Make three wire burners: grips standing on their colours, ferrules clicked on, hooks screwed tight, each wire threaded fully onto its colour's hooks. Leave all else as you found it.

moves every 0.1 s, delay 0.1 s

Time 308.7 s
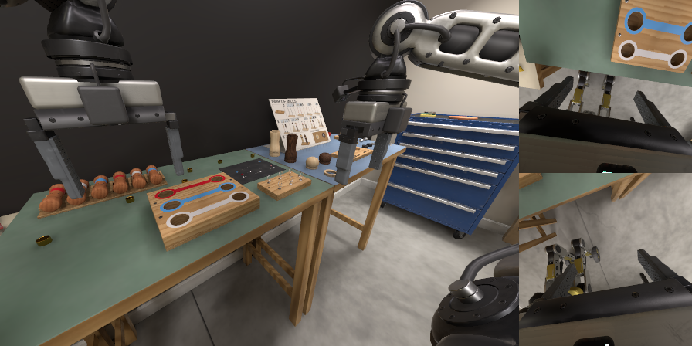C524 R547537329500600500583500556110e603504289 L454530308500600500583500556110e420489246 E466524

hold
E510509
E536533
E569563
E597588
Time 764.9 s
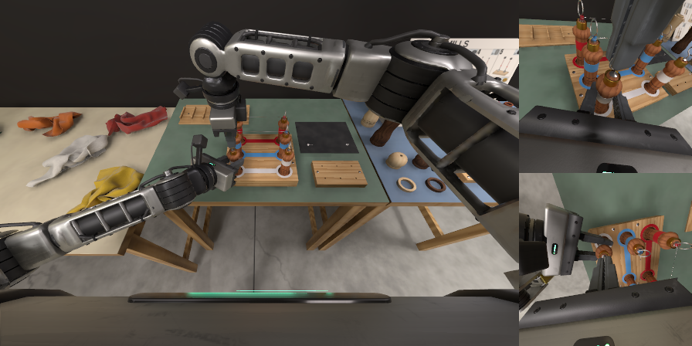C555 R481585333501600504518496598002e549532310 L482603336545547576586500450027e393578262 E500555

R500503500500562501500
R500503500500562500500
R500503500500562500500e497503499
R500503500500559501500
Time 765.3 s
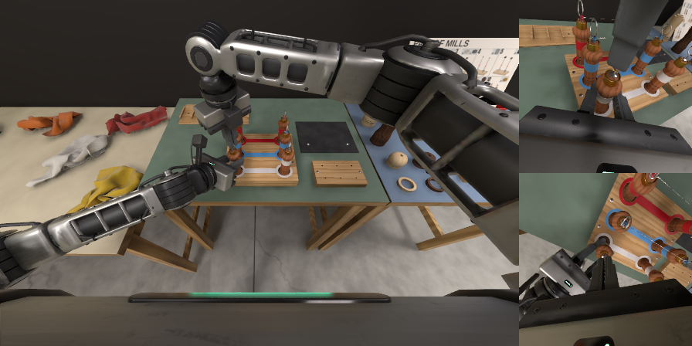C555 R481585333504600502582496557002e548534310 L482603336545547576586500450027e393578262 E500555

R500503501500548501500
R500503501500535500500
R500503501500519500500
R500503501500508500500
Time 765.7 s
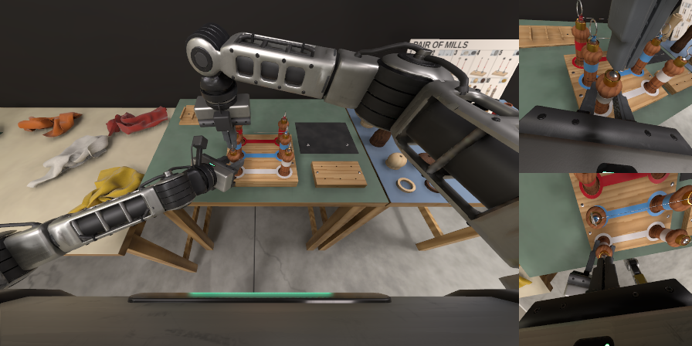C555 R481586333504600500600496499002e547536310 L482604336546547576585500448027e393578262 E500555

hold
hold
R500502501501503500524 L500500500500498500523
R500501501
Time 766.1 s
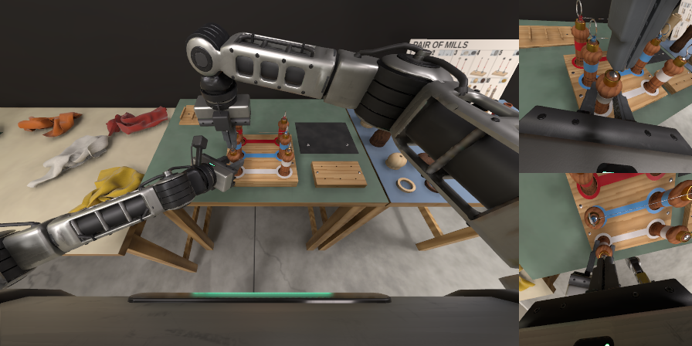C555 R481586333504600500600496498008e547536310 L482604336546547575585500448042e393578262 E500555

R500500500
hold
hold
hold
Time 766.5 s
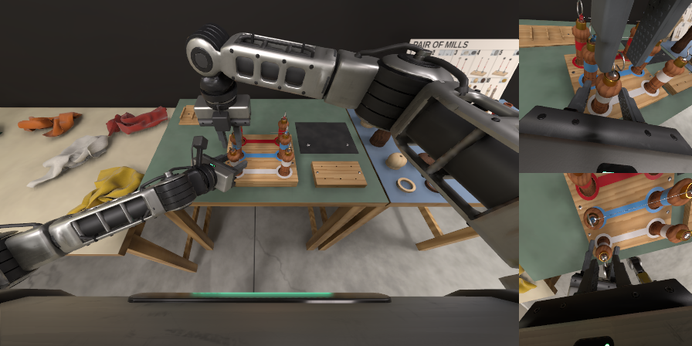C555 R481586333504600500600496496026e547536310 L482604336545547576586500449050e393579261 E500555

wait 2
R500495500 L498498496
R501489501500500500488e501490501 L495495492
R505483502500498500500 L490490486
R512480504499495500500 L487485483499500501500
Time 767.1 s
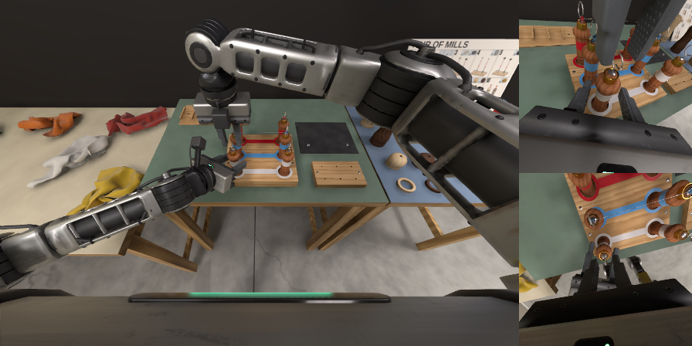C555 R481583333504600500600496496014e548533310 L481602333545547576586500449050e390577259 E500555

R524484508499489500500 L483479487497500505500
R535491514500483500500 L478476494495500509500
R544497517500480501500 L471477502492499515500
R548499518499478501500 L463479507488499520500
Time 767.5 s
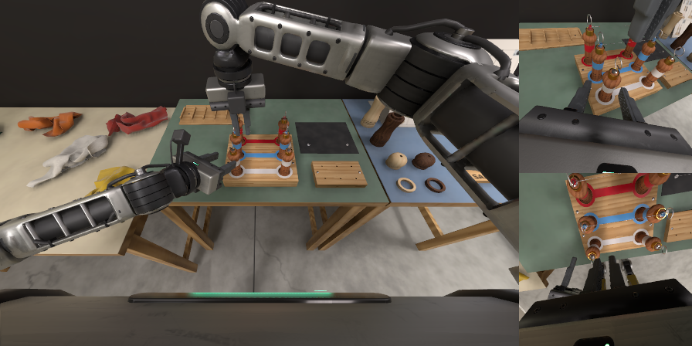C555 R493577338504600501599496515014e560531310 L472593329540555574586505450050e383566262 E500555

R549501518499477500500 L456484506484501523500
R549502519500476500500 L450489502481502524500
R549502518500476500500e534498492 L448491495479502522500
R549503518499477500500e531497491 L449490487477503520500
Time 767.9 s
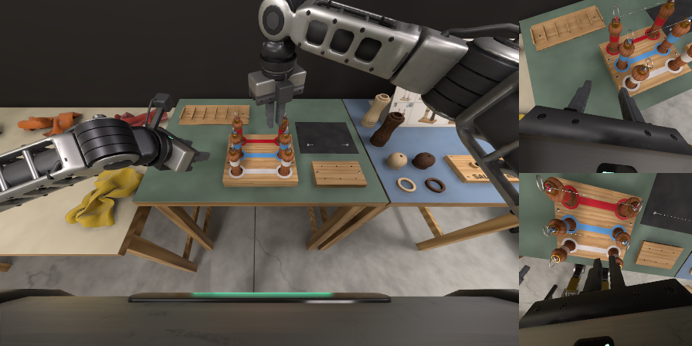C555 R514578345502600501588498548014e576532307 L453587330518580557581521445050e379552267 E500555

R548508518499478500500 L452489478475505517500
R546514517500478500500 L457488471474507513500
R543521516500479500500 L464489466475508509500
R541526516500480500500 L472490465477508505500
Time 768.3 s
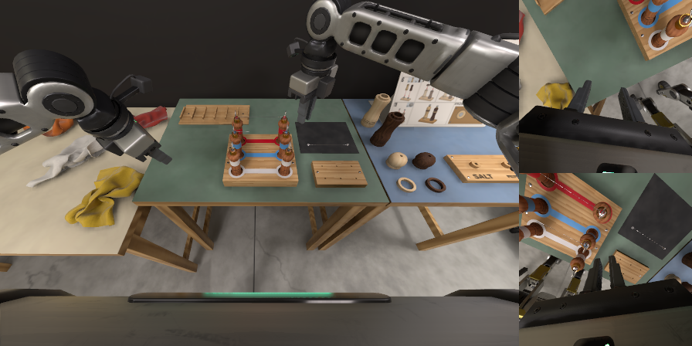C555 R534582353501600501568499573014e587533303 L434582320501597524571516432050e375543265 E500555

R541529515500481500500 L481492471482507502500
R541530515500481500500 L489494480488505500500
R541530515500480500500 L495497490493502500500
R540530515500480500500
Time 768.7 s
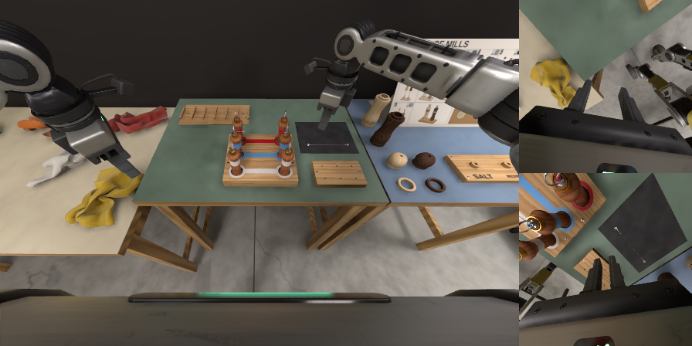C555 R552594359501600500545499590014e593539299 L427578309500600501564501423050e374540262 E500555

R540530516500481500500e503506497
R540529515500481500500 L500501501500500500500
R538527514500482500500
R535526513500483500500
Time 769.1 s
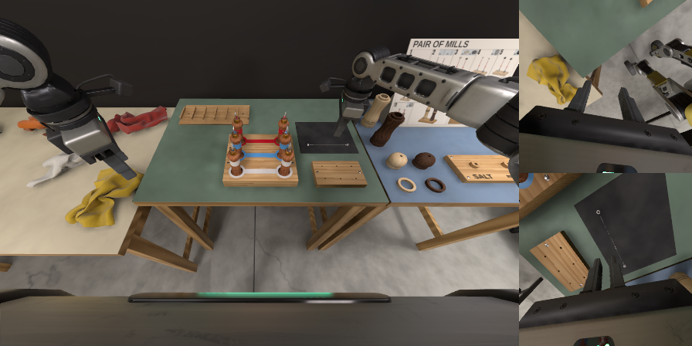C555 R569607366500600500518500598014e593543298 L426579309500600500564500423050e374540262 E500555

R526519510501487500500
R516513507501491500500
R508506503
R502502501
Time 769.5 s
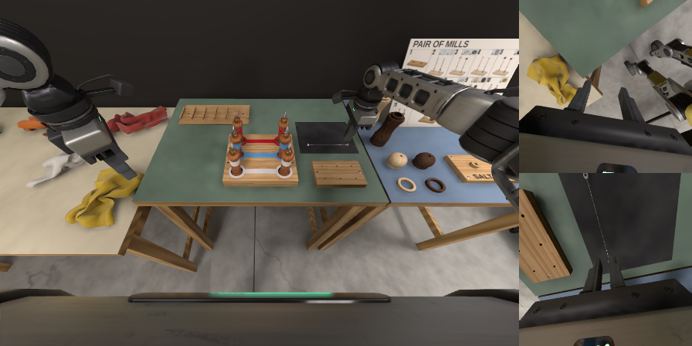C555 R580614369500600500501500600014e590545299 L426579309500600500564500423050e374540262 E500555

hold
hold
hold
R499506501500499500500
R498514501
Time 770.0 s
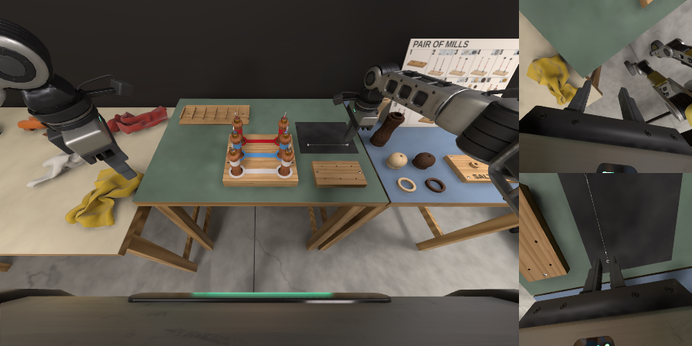C555 R580615370500600500501500600014e590545299 L426579309500600500564500423050e374540262 E500555

R498519501499499500500
R498520501
R498516500
R500510500
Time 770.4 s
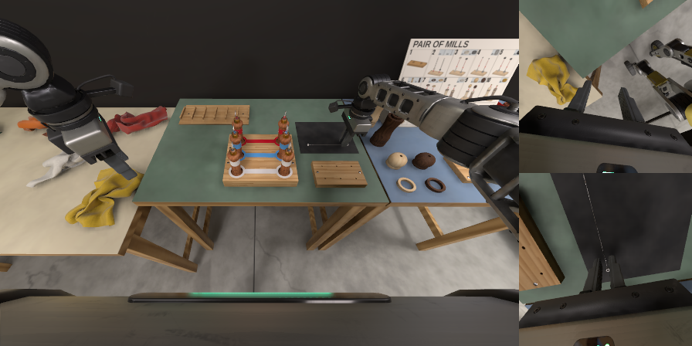C555 R579623370500600499499501600014e585550301 L426579309500600500564500423050e374540262 E500555

hold
hold
R500501500500500500486
hold
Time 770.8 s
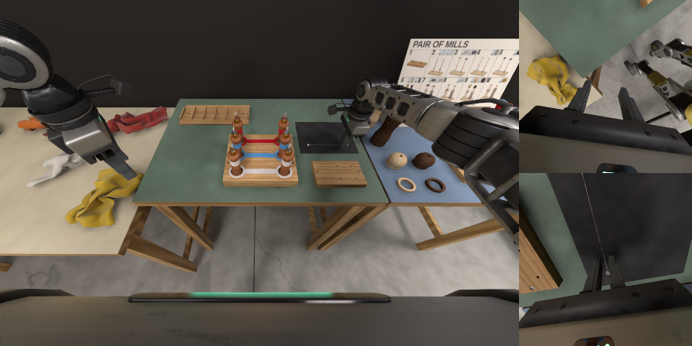C555 R579624370500600500499500600002e585550301 L426579309500600500564500423050e374540262 E500555

hold
hold
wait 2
R500499500
R501495500
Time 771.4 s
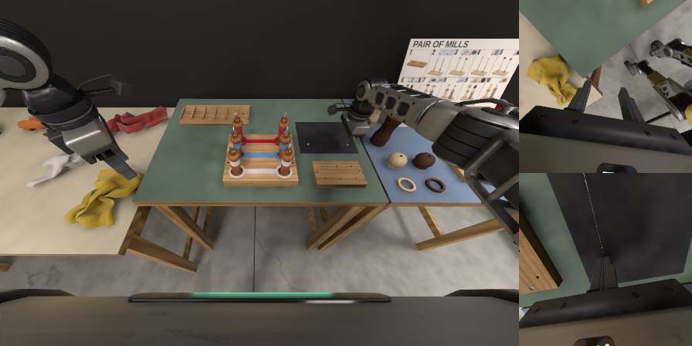C555 R579624370500600500499500600000e585550301 L426579309500600500564500423050e374540262 E500555

R501487500
R501480499
R501475497
R502473495
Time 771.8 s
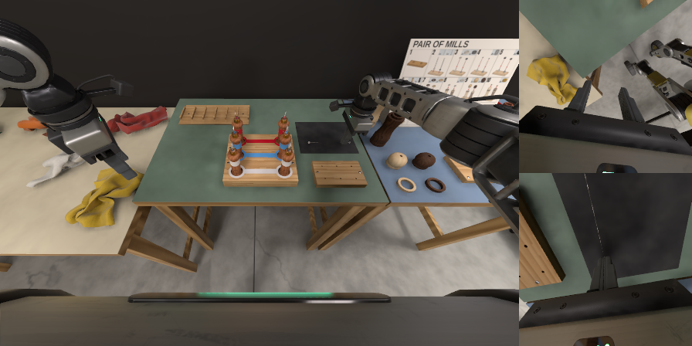C555 R579618370500600500499500600000e589547300 L426579309500600500564500423050e374540262 E500555

R505478488
R508485480e529489483
R512493471500500500500
R514498466
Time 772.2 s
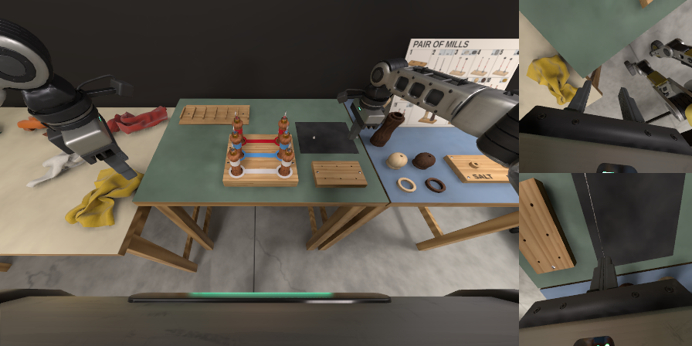C555 R582609363500600500499500600000e601542292 L426579309500600500564500423050e374540262 E500555

R515501464
R514502465500501500500
R512505469
R510508476
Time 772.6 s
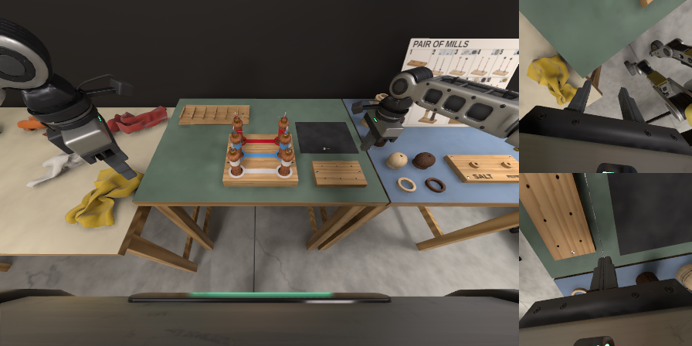C555 R588610348500600501500499600000e613542280 L426579309500600500564500423050e374540262 E500555

R507514485
R504518492 L500500500
R501518496
R500515499
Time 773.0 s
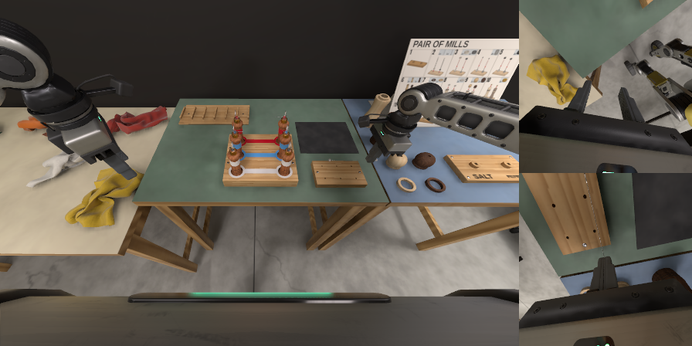C555 R590616342500600500500500600000e615544277 L426579309500600500564500423050e374540262 E500555

R500511500
R500506500
hold
R499501500
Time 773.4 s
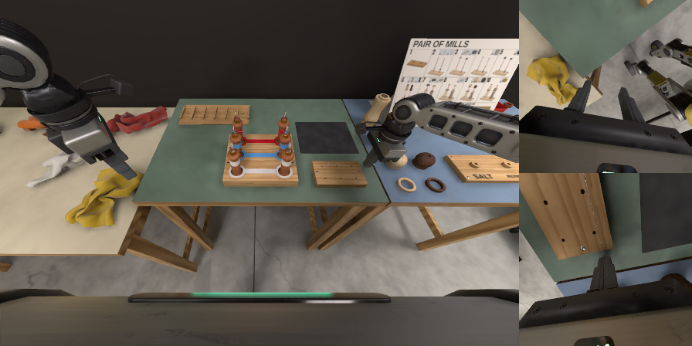C555 R590620342500600500500500600000e615545277 L426579309500600500564500423050e374540262 E500555

hold
hold
R500500500500500500512
hold
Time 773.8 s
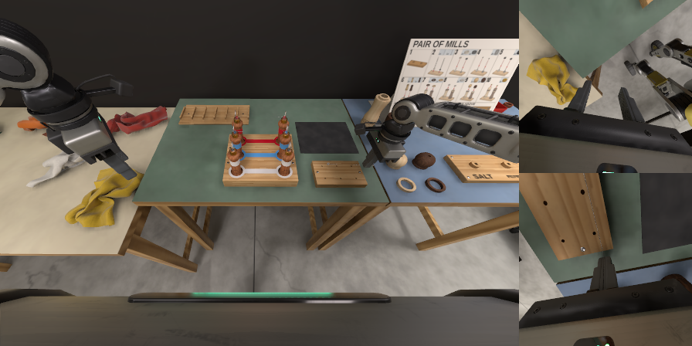C555 R590620342500600500500500600002e615545277 L426579309500600500564500423050e374540262 E500555

hold
hold
R500501500
R501503501500500499500
R501506501500500498500
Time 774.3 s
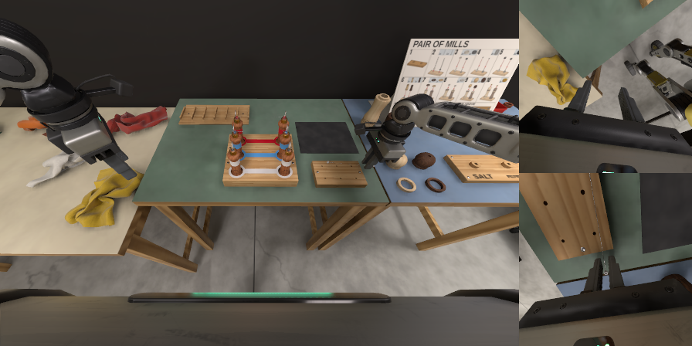C555 R590620342500600500500500600012e614545277 L426579309500600500564500423050e374540262 E500555

R500507500500500498500
R501507500499500498500
R501504500
R500502500500500499500
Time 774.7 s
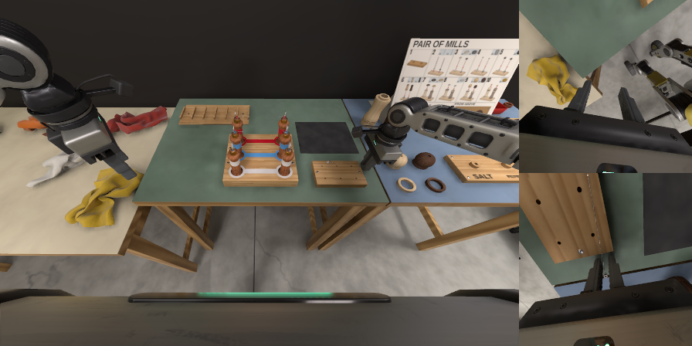C555 R591623342503600499500501600012e613546278 L426579309500600500564500423050e374540262 E500555

hold
R500500500500500500488
hold
hold
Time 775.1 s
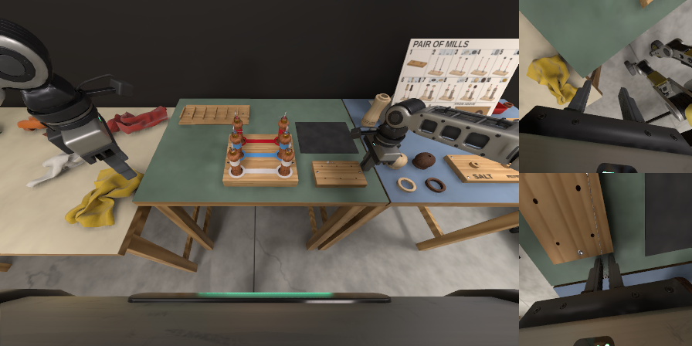C555 R591623342504600500500500600000e613546278 L426579309500600500564500423050e374540262 E500555

hold
R500496500
R500491500e502493500
R500485500
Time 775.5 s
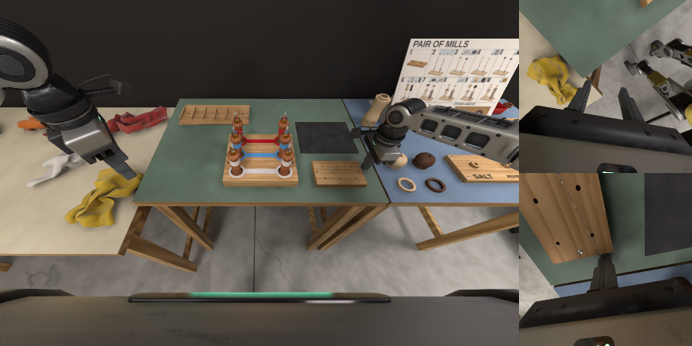C555 R590622342504600500500500600000e614545278 L426579309500600500564500423050e374540262 E500555

R500480500
R500478500
R500478500
R500484500
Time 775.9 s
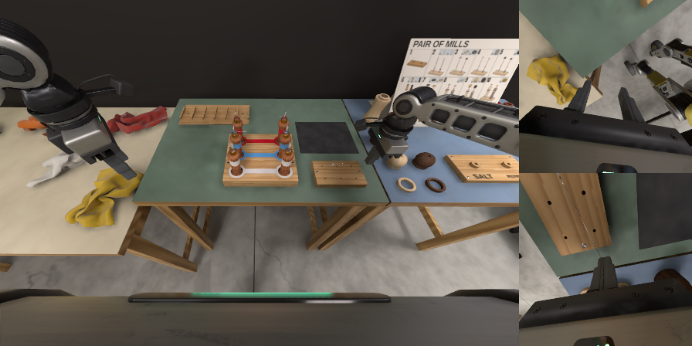C555 R591614342504600500500500600000e615542277 L426579309500600500564500423050e374540262 E500555

R500492500
hold
hold
hold
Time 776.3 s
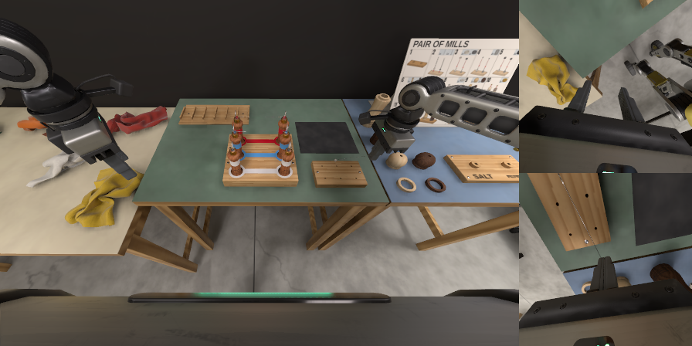C555 R590611342504600500500500600000e615541277 L426578309500600500564500423050e374540262 E500555

hold
R500497500
R500492500
R500482500
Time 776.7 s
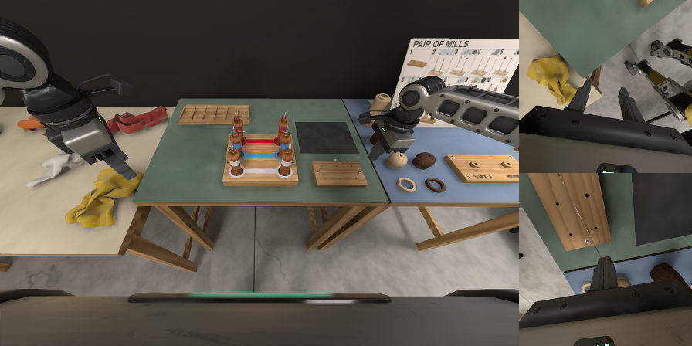C555 R590610342504600499500501600000e615540277 L426578309500600500564500423050e374540262 E500555

R500474500
R500467501
R500466500
R500472500
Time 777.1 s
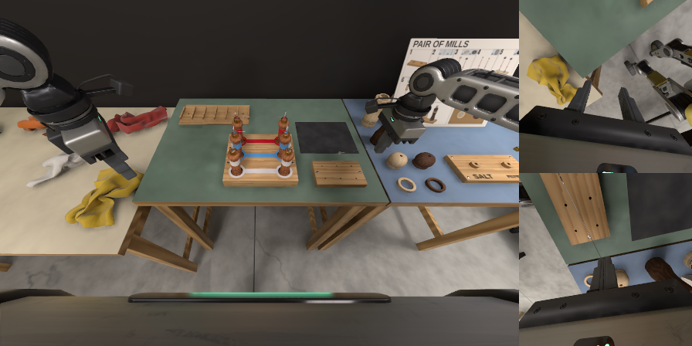C555 R590598342504600500500500600000e617537276 L426579309500600500564500423050e374540262 E500555

R500481500
R500491500
hold
hold
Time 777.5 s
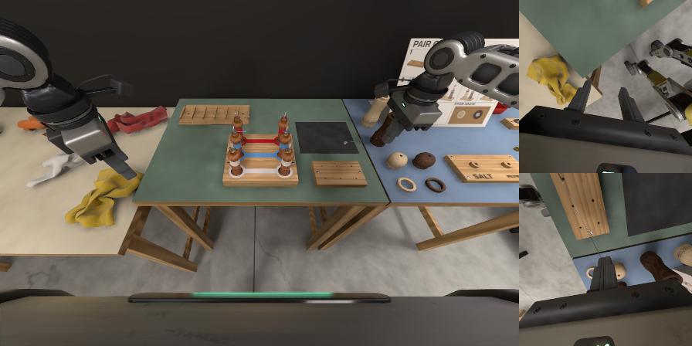C555 R590591342504600500500500600000e617535276 L426579309500600500564500423050e374540262 E500555

hold
B497500500
B490500500
B485500500
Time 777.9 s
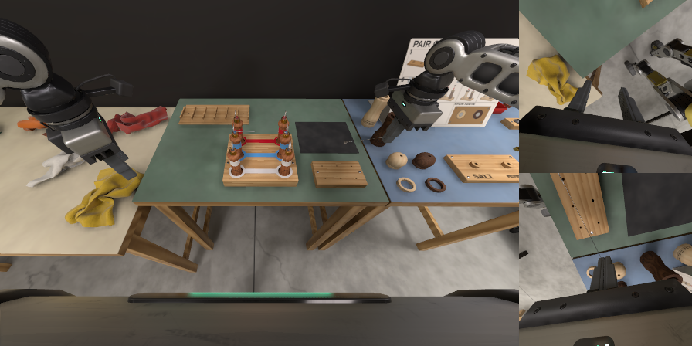C555 R590591342504600499500501600000e617535276 L426579309500600500564500423050e374540262 E500555

B489500500
hold
hold
hold
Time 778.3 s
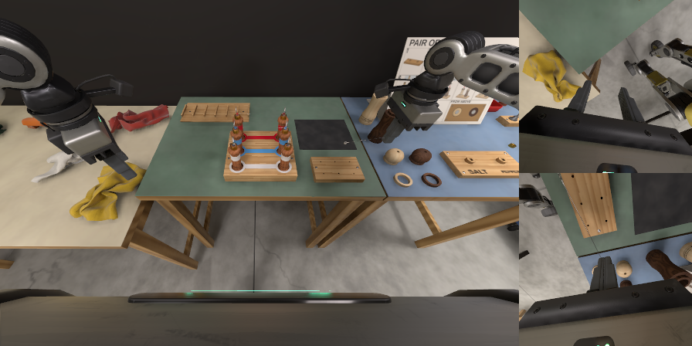C555 R590591342504600500500500600000e617535276 L426578309500600500564500423050e374540262 E500555

hold
hold
hold
R496500500499492499500
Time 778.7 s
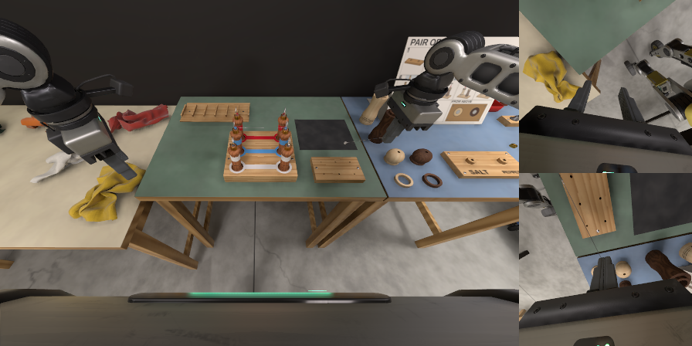C555 R590591342504600499500501600000e617535276 L426578309500600500564500423050e374540262 E500555

R492500499499482497500
R485501498498469494500
R480501497497458492500
R476501498497451491500
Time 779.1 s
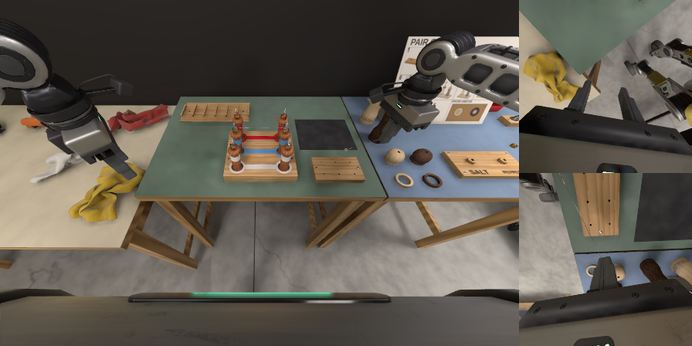C555 R586591342510599499467504594000e615535279 L426578309500600500564500423050e374540262 E500555

R475501498497448491500e492496511
R474501498497446492500
R473500499496446494500
R472501498495446497500
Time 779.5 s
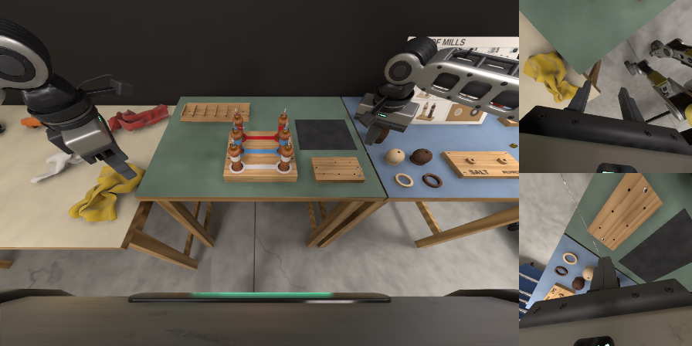C555 R575592341520598507412515544000e611535283 L426579309500600500564500423050e374540262 E500555

R471501498494446499500
R471501498494446500500
R471501498495446500500e496497505
R471501498499448497500e496495505
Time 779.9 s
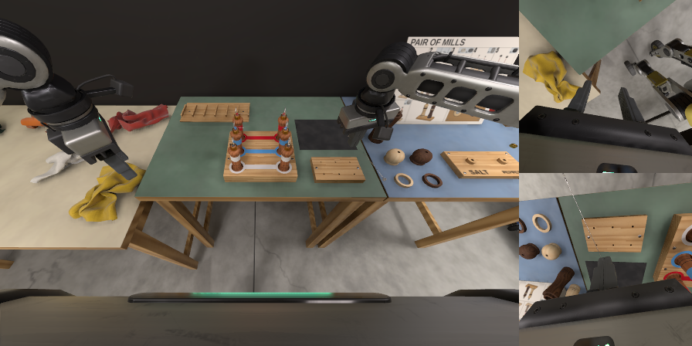C555 R563592340514598513408518466000e609534286 L426579309500600500564500423050e374540262 E500555

R472501500506450493500
R472500503517455488500
R473499505527461485500e497494503
R475496505533470484500e493487507
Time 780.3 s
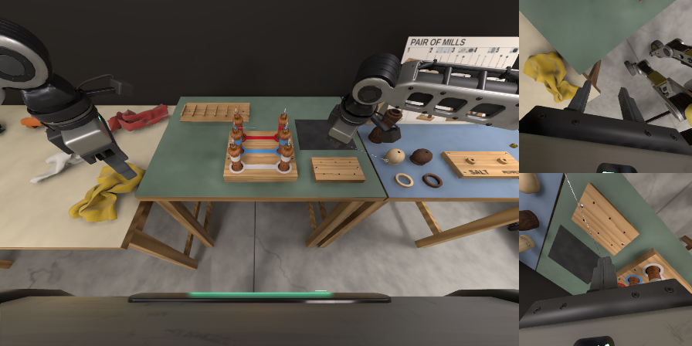C555 R552593340511594531448532421000e608534287 L426579309500600500564500423050e374540262 E500555

R477495505535478486500e489493511 Le500500500
R477494505536484489500
R478492505538488492500
R477491504539490494500
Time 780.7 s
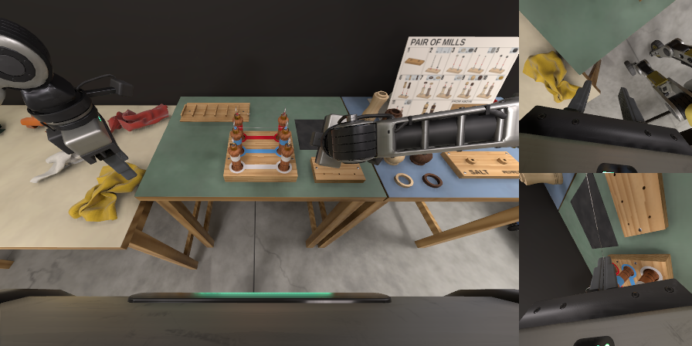C555 R541590342509559580490581442000e602535293 L426578309500600500564500423050e374540262 E500555

R476492503535492497500
R476493502530493498500
R479496501519496499500
R483500501508498500500
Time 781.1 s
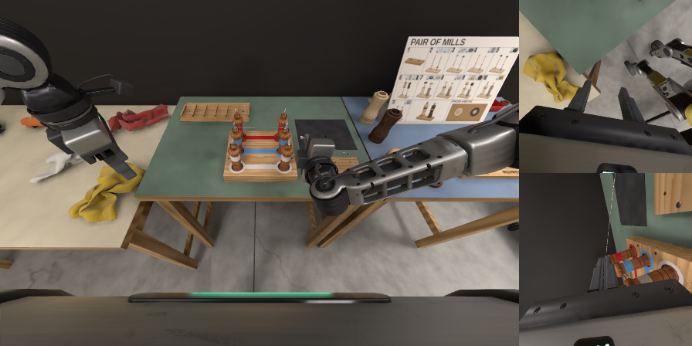C555 R531588343501515599499599485000e592546298 L426578309500600500564500423050e374540262 E500555

R488501501
R493502501
R497501501
hold
